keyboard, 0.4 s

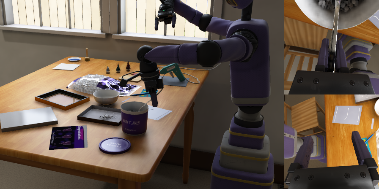R 104 255 1604, -11 57 -82, -93 22 28, 68. L 52 464 1199, 20 98 -2, 9 0 100, 10. Camera 580, 0 34 94, 100 -1 0

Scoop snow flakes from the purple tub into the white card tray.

L> a2 f18 i1 j7 x10
